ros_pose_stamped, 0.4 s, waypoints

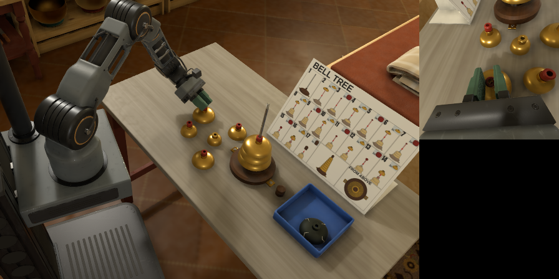R 523 162 799, 49 -72 -50, -83 -56 1, 19. Base. Camera 54 -736 1734, 33 58 -74, 91 -41 8
pose: {position: {x: 0.5226, y: 0.1618, z: 0.7993}, orientation: {x: 0.765, y: -0.403, z: 0.443, w: 0.237}}
gripper: {position: 0.0186}
base: {forward: 0.0000, left: 0.0000, turn_left: 0.000}

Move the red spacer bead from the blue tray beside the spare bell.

pose: {position: {x: 0.5227, y: 0.1618, z: 0.7993}, orientation: {x: 0.767, y: -0.404, z: 0.439, w: 0.235}}
gripper: {position: 0.0356}
